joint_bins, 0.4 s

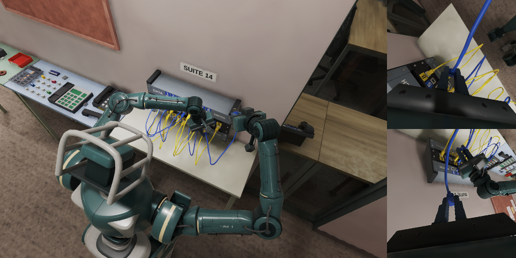R joints 134 66 -82 93 119 -83 -2, 441 -279 1278, 59 53 -61, -67 75 0, 14. L joints 120 -8 -101 65 121 -73 110, 466 -160 1045, 13 -26 -96, -63 73 -29, 14. Torso joints 308. Base. Camera -128 -345 1929, 54 23 -81, 44 -90 4

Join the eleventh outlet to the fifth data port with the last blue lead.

121 146 106 160 98 115 159 0 138 118 114 138 101 133 109 0 128 128 128 128
